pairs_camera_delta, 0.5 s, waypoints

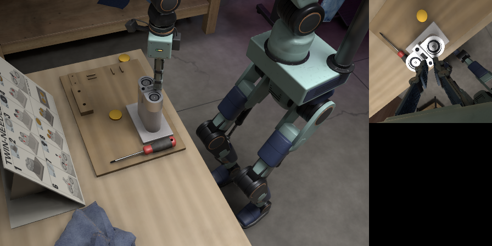R -75 -122 1211, -9 64 76, 4 -76 64, 15. Camera 1851, 9 -63 -77

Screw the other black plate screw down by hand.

position x=+0 y=+0 z=+0 rotation rx=+0.4 ry=-1.6 rz=-1.9 grip=-8
